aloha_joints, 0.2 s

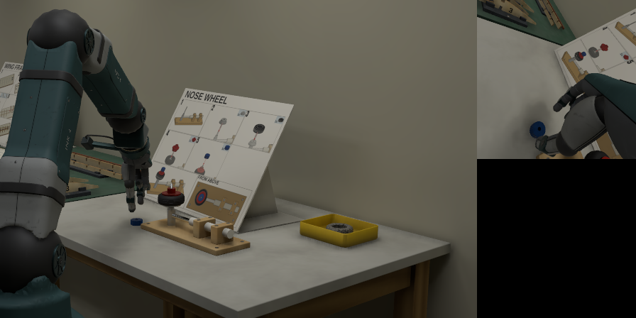R joints -43 21 101 21 0, 484 413 900, 0 0 -100, 73 68 0, 30, tips 15 16 125, 15 78 126, 7 43 74. Torso joints 477. Base. Camera -364 -1057 1314, 60 78 -18, 80 -61 2
[-0.746, 0.367, 1.760, 0.366, -0.001, 0.31, 0.015, 0.016, 0.125, 0.015, 0.078, 0.126, 0.007, 0.043, 0.074, 0.477, 0.000, 0.000, 0.000]

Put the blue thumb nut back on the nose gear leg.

[-0.747, 0.373, 1.767, 0.352, -0.001, 0.30, 0.015, 0.018, 0.125, 0.015, 0.076, 0.126, 0.007, 0.044, 0.074, 0.476, 0.000, 0.000, 0.000]
